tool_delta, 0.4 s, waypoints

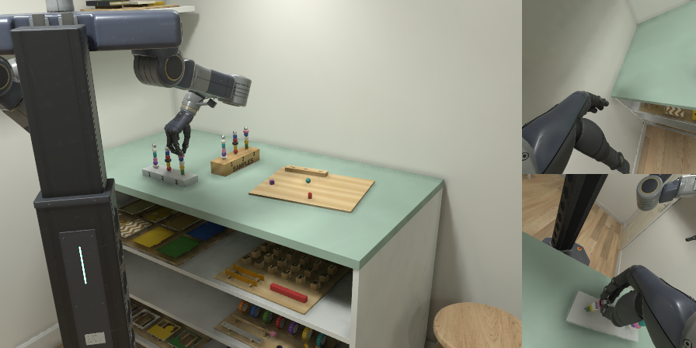R -296 561 1703, 1 100 0, -71 1 -70, 6, tips 13 35 124, 23 55 126, 6 57 125, -9 40 60, -21 39 54. L -723 437 1651, 0 100 0, 17 0 -99, 96, tips 15 12 123, 21 -106 124, 4 -106 125, -13 -107 122, -28 -104 102. Base. Camera 683, -1 36 93, 100 2 0

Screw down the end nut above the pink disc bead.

R500500500500500524507t501496500i501504500m501504501r500500501l500500501 L500500500500500500500 B500500500
